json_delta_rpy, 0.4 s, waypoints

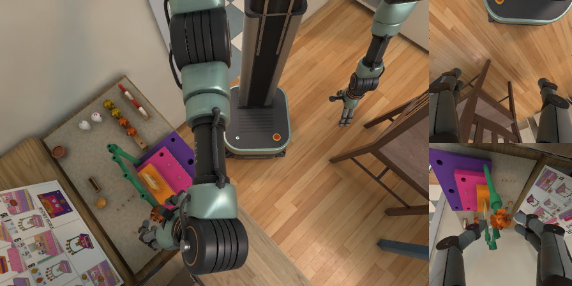R 597 -325 1070, -16 -56 -81, 82 -54 21, 48, tips 0 -33 146, 12 32 147, -12 32 147. L 144 334 624, -4 12 -99, -100 1 4, 126, tips 0 75 145, 12 -74 147, -12 -74 147. Base. Camera 600 -170 1592, -30 -6 -95, 0 100 -7

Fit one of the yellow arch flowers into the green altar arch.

{"right": {"position": {"x": -41.8, "y": -31.2, "z": 30.2}, "rotation": {"roll": -5.6, "pitch": -1.2, "yaw": 2.9}, "thumb": {"thumb_x": 0.0, "thumb_y": -0.1, "thumb_z": 0.0}, "index": {"index_x": 0.0, "index_y": 0.1, "index_z": -0.1}, "middle": {"middle_x": 0.0, "middle_y": 0.1, "middle_z": -0.1}}, "left": {"position": {"x": -0.2, "y": 0.1, "z": 0.0}}, "base": {"forward": -0.2, "left": 0.1, "turn_left": 0.0}}
